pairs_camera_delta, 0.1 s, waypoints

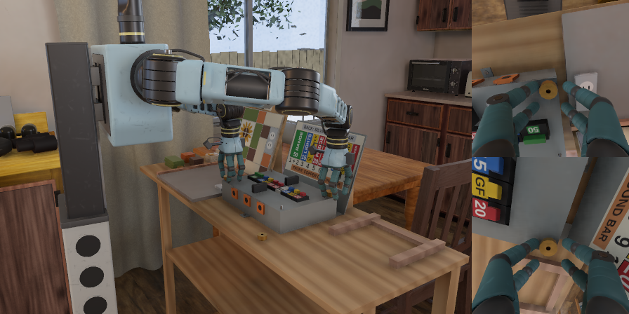R 287 100 1202, 1 96 26, 67 -20 71, 33, tips 19 -24 131, 19 25 131, -19 25 131, -19 -26 131. L -16 61 1370, 2 97 26, -38 -23 89, 34, tips 19 26 131, 19 -25 131, -19 -25 131, -19 25 131. Base. Camera 497, -2 -96 -26

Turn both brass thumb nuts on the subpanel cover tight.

R: position x=+3 y=+1 z=-5 rotation rx=+0.0 ry=+0.7 rz=+0.1 grip=+2 thumb thumb_x=+0 thumb_y=-1 thumb_z=+0 index index_x=+0 index_y=+1 index_z=+0 middle middle_x=+0 middle_y=+0 middle_z=+0 ring ring_x=+0 ring_y=+1 ring_z=+0 | L: position x=+6 y=+0 z=+0 rotation rx=+0.0 ry=+0.0 rz=-0.2 grip=+1 thumb thumb_x=+0 thumb_y=+0 thumb_z=+0 index index_x=+0 index_y=+0 index_z=+0 middle middle_x=+0 middle_y=+0 middle_z=-1 ring ring_x=+0 ring_y=+0 ring_z=+0 | base forward=+0 left=+0 turn_left=+0.0
